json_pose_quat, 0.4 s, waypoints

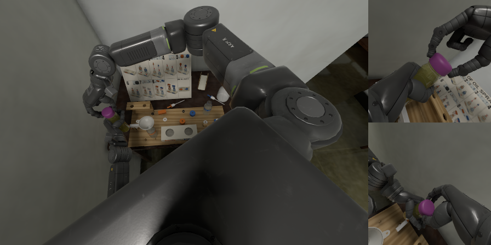R 451 68 1000, 0 0 -100, 13 99 0, 39, tips 14 20 124, 24 74 125, 6 73 125, -11 43 56, -22 42 51. L 480 33 919, 62 -77 -15, -78 -63 0, 0, tips 15 -39 121, 21 -51 123, 5 -46 121, -12 -48 120, -27 -63 109. Base. Head -36 64. Camera 42 -36 1452, 35 -26 -90, -59 -81 0
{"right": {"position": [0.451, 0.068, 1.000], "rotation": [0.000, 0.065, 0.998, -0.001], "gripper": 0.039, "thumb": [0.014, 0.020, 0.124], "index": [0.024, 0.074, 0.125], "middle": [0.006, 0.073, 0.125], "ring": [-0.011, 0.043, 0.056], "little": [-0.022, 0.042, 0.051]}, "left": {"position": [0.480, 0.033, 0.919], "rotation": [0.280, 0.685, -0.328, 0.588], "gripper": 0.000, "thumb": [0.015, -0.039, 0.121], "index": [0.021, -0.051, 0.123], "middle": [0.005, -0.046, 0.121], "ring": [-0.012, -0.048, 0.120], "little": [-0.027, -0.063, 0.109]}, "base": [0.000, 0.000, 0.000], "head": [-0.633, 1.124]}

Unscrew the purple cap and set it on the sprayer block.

{"right": {"position": [0.449, 0.068, 1.001], "rotation": [-0.006, -0.070, 0.998, -0.001], "thumb": [0.014, 0.018, 0.124], "index": [0.024, 0.075, 0.125], "middle": [0.006, 0.075, 0.125], "ring": [-0.011, 0.044, 0.055]}, "left": {"position": [0.481, 0.035, 0.919], "rotation": [0.283, 0.689, -0.325, 0.583], "thumb": [0.016, -0.057, 0.114], "index": [0.020, -0.042, 0.120], "middle": [0.005, -0.046, 0.120], "ring": [-0.012, -0.046, 0.120], "little": [-0.026, -0.062, 0.108]}, "base": [0.000, 0.000, 0.001], "head": [-0.630, 1.123]}
